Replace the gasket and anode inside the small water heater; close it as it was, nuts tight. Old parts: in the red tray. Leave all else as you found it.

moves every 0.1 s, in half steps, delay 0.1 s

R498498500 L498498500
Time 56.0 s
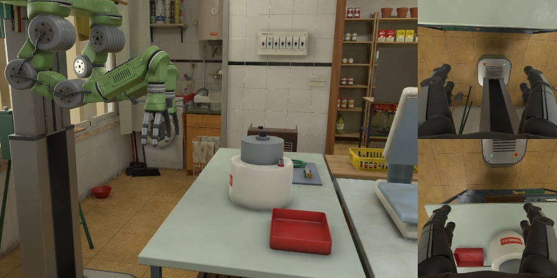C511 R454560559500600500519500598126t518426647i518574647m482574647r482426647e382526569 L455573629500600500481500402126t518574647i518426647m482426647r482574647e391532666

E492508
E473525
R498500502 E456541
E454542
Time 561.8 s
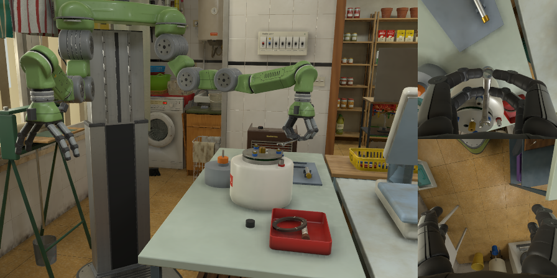C511 R383562510500600500594500466126t519415640i518585640m482585640r482415640e374523583 L583570601498600496576499435013t517515630i518486630m482488630r482510630e516516640

L496496501i502521486m502517489r502482488
L496496501i502520486m502517489r502482488
L497496505i502520486m502517489r502482488
L507498525500498500500i502520486m502517489r502482488
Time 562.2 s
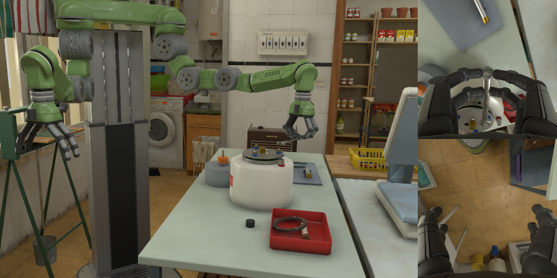C511 R383562509500600500594500466126t519415640i518585640m482585640r482415640e374523583 L583570601497600496576499435013t517515630i518486630m482488630r482510630e516516640

L516498552500494500500i502521486m502517489r502482488
L525500578500492500500i502520486m502517489r502482488
L528504598500492500500i502520486m502517489r502482488
L528512613500490500500i502520486m502517489r502482488
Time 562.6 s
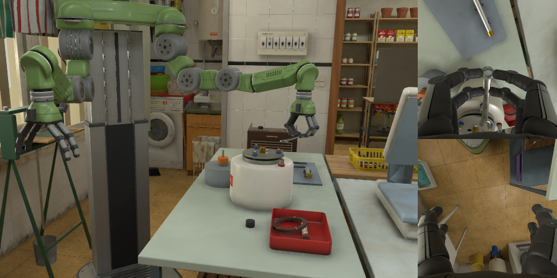C511 R383562509500600500594500466126t519415640i518585640m482585640r482415640e374523583 L588570616498600496579499439013t517515630i518486630m482488630r482510630e518517648

L525520618500488500500i502520486m502517489r502482488
L520524621500488500500i502520486m502517489r502482488
L514524623500488500500i502520486m502517489r502482488e502514555
L508526622502488499500i502520486m502517489r502482488e498514554
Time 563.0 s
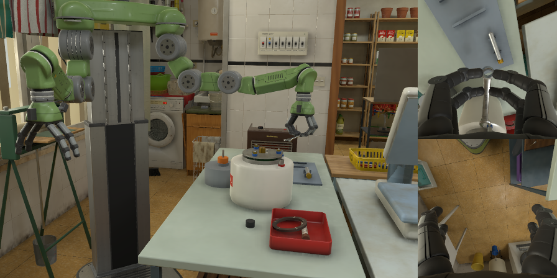C511 R383562510500600500594500466126t519415640i518585640m482585640r482415640e374523583 L592575638498600495583499445013t517515630i518486630m482488630r482510630e519520657

L503526621502490499500i502520486m502517489r502482488e495516553
L496526619502490499500i502520486m502517489r502482488e493518552
L493524620499488498500i502520486m502517489r502482488e491516552
L486524618499488498500i502520486m502517489r502482488e487516551
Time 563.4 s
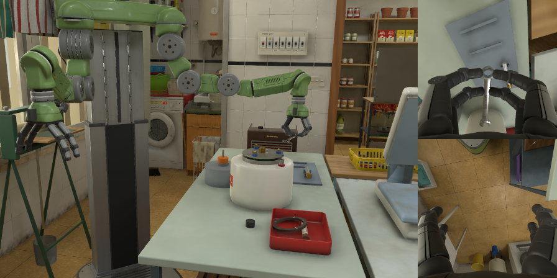C511 R383562510500600500594500466126t519415640i518585640m482585640r482415640e374523583 L593582667499600495588499453013t517515630i518486630m482488630r482510630e517524672

L479526617502488499500t501489493i502520486m502517489r502482488e484518550
L475526614502490499500i502520486m502517489r502482488e484518548
L473526615500490500500i501520486m502517489r502482488e483516546
L465526611500488500500i501520486m502517489r502482488e481516544
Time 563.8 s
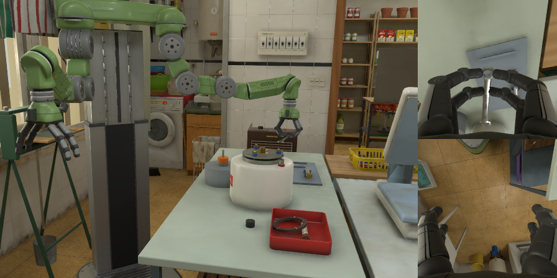C511 R383562510500600500594500466126t519415640i518585640m482585640r482415640e374523583 L589588692499600495592499460013t518515630i518486630m482488630r482510630e513528683

L461526610502488499500i501520486m502517489r502482488e476516544
L456526607502490499500i501520486m502517489r501482488e476516542
L451526604500488500500i501520486m502517489r501482488e475514540
L446526601500488500500i501520486m502517489r501482488e473514538
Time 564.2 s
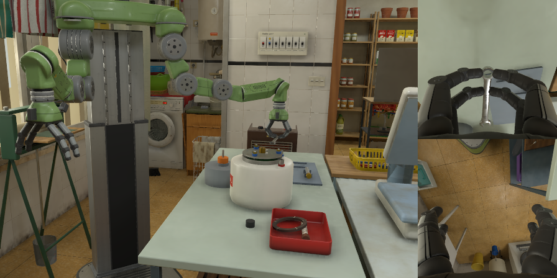C511 R383562510500600500594500466126t519415640i518585640m482585640r482415640e374523583 L581593713500600495594499467013t518515630i518485630m482488630r482510630e509531690

L444526600502488499500i501520486m501517489r501482488e470514537
L438526595502490501500i501520486m501517489r501482488e470514535
L435526592501490502500i501520486m501517489r501482488e469512533
L439524581500490500500i501520486m501517489r501482488e470512529
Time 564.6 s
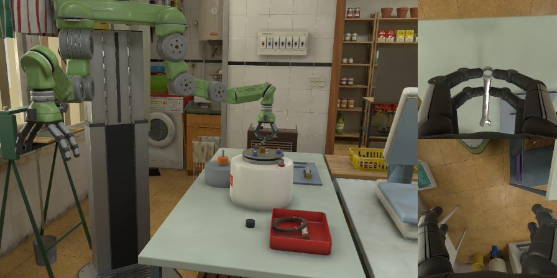C511 R383562510500600500594500466126t519415640i518585640m482585640r482415640e374523582 L567600736500600496597499476013t518515630i518486630m482488630r482510630e501534700

L443520567502490499500i501520486m501517489r501482488e473510522
L454514552502492499500i501520486m501517489r501482488
L464510536i501520486m501517489r501482488
L480504520500498500500i501520487m501517489r501482488
